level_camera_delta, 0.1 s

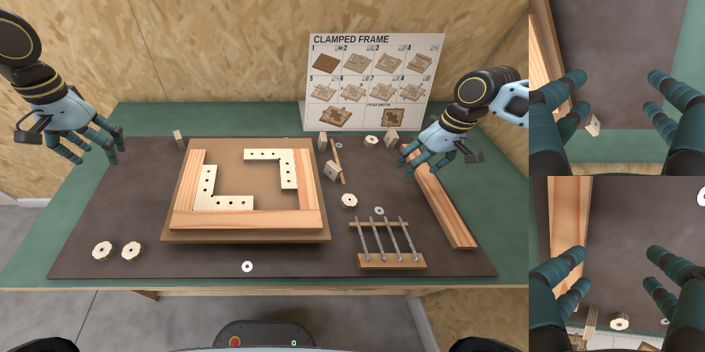R 402 437 373, -1 100 0, -97 -1 -23, 56, tips 19 -36 131, 19 36 131, -19 36 131, -19 -36 131. L -347 331 320, 0 100 0, -100 0 0, 57, tips 19 37 131, 19 -36 131, -19 -37 131, -19 36 131. Base. Head 0 52. Camera 528, 0 79 61, 100 0 0

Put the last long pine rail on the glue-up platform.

R554506521501521499499t500500500i500500500m500500500r500499500 L500500500500500500501i500500500m500499500 B500500500 E500500
